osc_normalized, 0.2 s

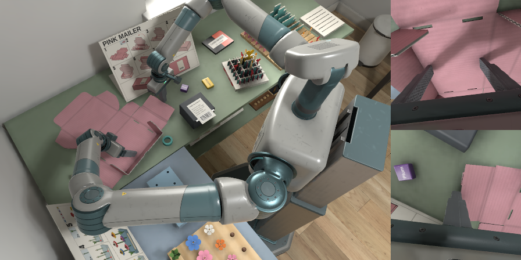R 589 -146 33, 0 -2 -100, 17 99 -2, 0. L 638 139 19, -7 -42 -91, 99 -17 0, 108. Base. Camera 162 520 1185, 17 -44 -88, -91 -41 3

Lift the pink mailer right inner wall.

[0.016, 0.078, 0.105, 0.000, 0.000, 0.000, 1.00, 0.000, 0.000, 0.000, 0.000, 0.000, 0.000, -0.69, 0.000, 0.000, 0.000]
